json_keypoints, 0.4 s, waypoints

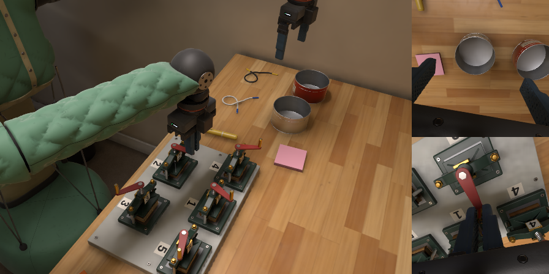R 740 108 129, 0 0 -100, 0 100 0, 7. L 773 479 245, 0 0 -100, 0 100 0, 110. Camera 1136 -362 744, -44 58 -69, 79 62 2
{"right": {"points": [740.7, 108.4, 249.1, 740.4, 94.8, 129.1, 740.4, 122.0, 129.1]}, "left": {"points": [773.1, 479.0, 364.9, 772.8, 544.3, 245.0, 772.9, 414.3, 244.7]}}

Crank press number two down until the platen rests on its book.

{"right": {"points": [697.1, 49.3, 248.6, 696.9, 39.3, 128.6, 696.9, 59.5, 128.6]}, "left": {"points": [771.7, 477.8, 366.0, 771.6, 543.2, 246.2, 771.6, 413.2, 245.8]}}
